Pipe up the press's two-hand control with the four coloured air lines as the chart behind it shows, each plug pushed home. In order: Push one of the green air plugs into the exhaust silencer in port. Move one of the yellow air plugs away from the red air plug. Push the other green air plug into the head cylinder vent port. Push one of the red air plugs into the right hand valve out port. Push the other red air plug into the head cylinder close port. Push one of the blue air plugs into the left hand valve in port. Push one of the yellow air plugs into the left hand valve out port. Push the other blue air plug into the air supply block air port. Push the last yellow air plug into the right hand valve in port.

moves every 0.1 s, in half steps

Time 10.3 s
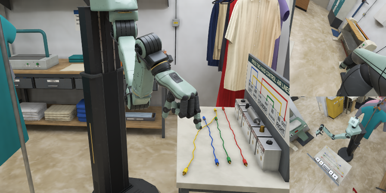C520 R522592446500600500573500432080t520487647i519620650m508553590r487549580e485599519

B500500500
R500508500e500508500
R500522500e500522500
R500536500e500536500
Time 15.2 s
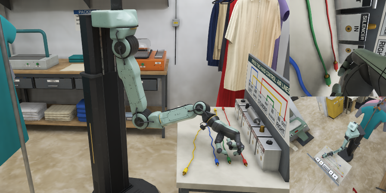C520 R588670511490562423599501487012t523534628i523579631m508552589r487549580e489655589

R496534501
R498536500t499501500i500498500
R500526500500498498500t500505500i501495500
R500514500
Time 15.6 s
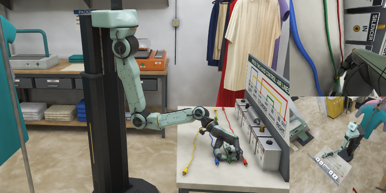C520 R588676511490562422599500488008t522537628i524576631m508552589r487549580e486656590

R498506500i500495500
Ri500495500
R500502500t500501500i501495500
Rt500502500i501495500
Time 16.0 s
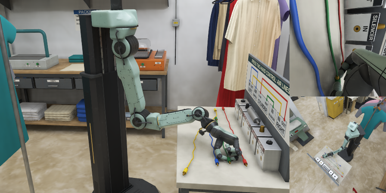C520 R588677511491562422599499488003t522539629i524571631m508552589r487549580e486656590

Rt500500499i500498499r500500499
Rt501504497i501495496m500500497r500500497
Rt501509495i502491494m500499496r500500496
Rt501510496i502491495m500500496r500500496
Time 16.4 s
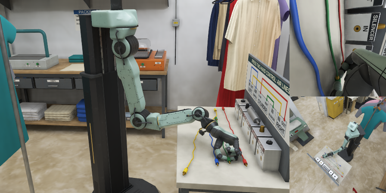C520 R588677511491562422599500488002t523540627i525570630m508552586r487549577e486656590

R500500500t501510496i502489495m500500496r500500497
R500490500m500500496r500500497
R500480500500498500500t501511496m500500496r500500497
R504468501500488500500t500507497i501492497m500500496r500500497
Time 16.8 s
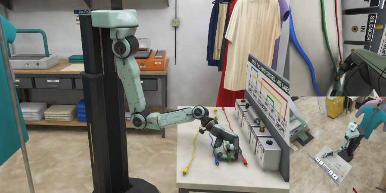C520 R588674511492563422599500490002t523540628i525569630m508552581r487549572e486656590

R506466501500476500500t500504498i501495498m500500496r500501497
R511474502500466500500t500505498m500500496r500501497
R513486501500460500500t500506498i501494497m500501497r500501497
R515490501500456500500t501508497i501492496r499501498
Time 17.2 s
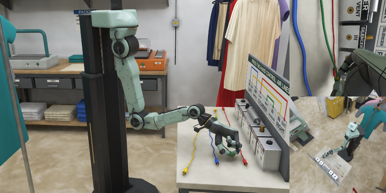C520 R591669512510562422599500512002t522540628i525569631m508553577r487550569e484656589

R515492501500454500500t501509496i501491495m500501499r499502499
R517494503500454500500t501511495i502489494r500502499
R518496508500452500500m500501500
R519496514502450500500t501512495i502488494
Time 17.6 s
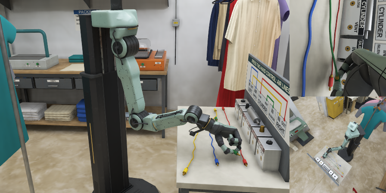C520 R596668514539562432587501550003t523540628i524569631m508554576r487552567e485656585

R521496520502446500500
R526494527502442500500
R529496539502440500500
R530496547500440500500
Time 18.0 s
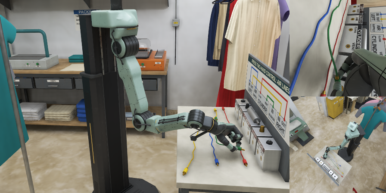C520 R603667523564562455557500582003t522540628i524569631m508554576r487552567e490654578

R533496550500440502500
R535496552502442502500
R534498548502448502500
R532502538502458502500
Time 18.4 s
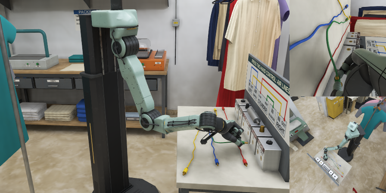C520 R611666534577562483521501598003t522540628i524569631m508554576r487552567e500649569

R528504525502472502500
R523508512500486502500
R515506503t501510496i502490495
R506502499t501507497i501493496m500500499
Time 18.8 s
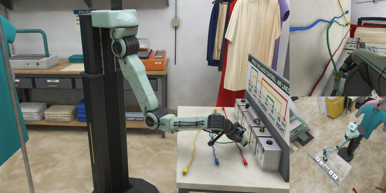C520 R615667537578562491511501599003t522540629i524569631m508554576r487552567e506645566

Rt501506498i501494497
hold
hold
R506500499t501508496i502492496m500500501
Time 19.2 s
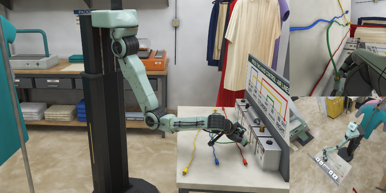C520 R615668537578562491511500599003t523540629i524569631m508554575r487552567e506645566

R510498498t501509496i502491496
R512498498t501510496i502490495
R512500498
R514500499
